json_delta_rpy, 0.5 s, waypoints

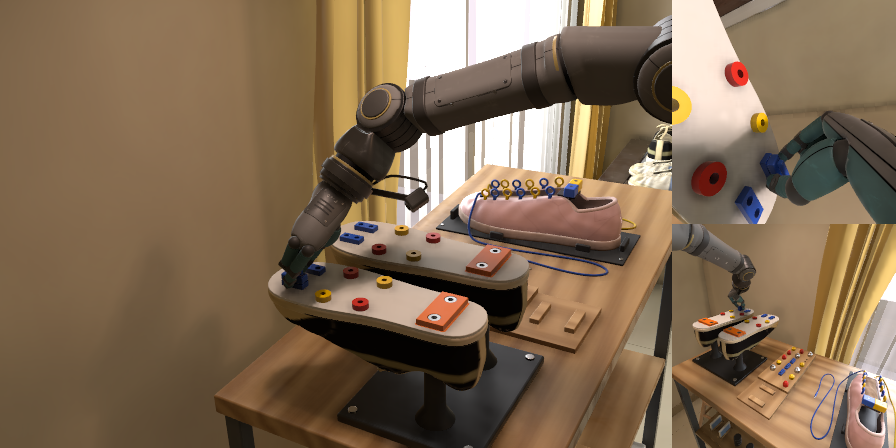R 636 201 171, 47 0 -88, -1 100 0, 5, tips 9 28 103, 13 52 106, 6 38 52. Base. Camera 142 851 612, 50 -76 -42, -85 -53 -6

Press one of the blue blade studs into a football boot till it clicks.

{"arm": {"position": {"x": -2.6, "y": -33.9, "z": 37.8}, "rotation": {"roll": -0.1, "pitch": 0.1, "yaw": -0.4}, "grip": 0.16, "thumb": {"thumb_x": 3.1, "thumb_y": -5.5, "thumb_z": 0.8}, "index": {"index_x": 0.1, "index_y": 5.5, "index_z": -0.2}, "middle": {"middle_x": 0.0, "middle_y": -1.3, "middle_z": 4.6}}, "base": {"forward": -0.1, "left": -0.2, "turn_left": 0.0}}
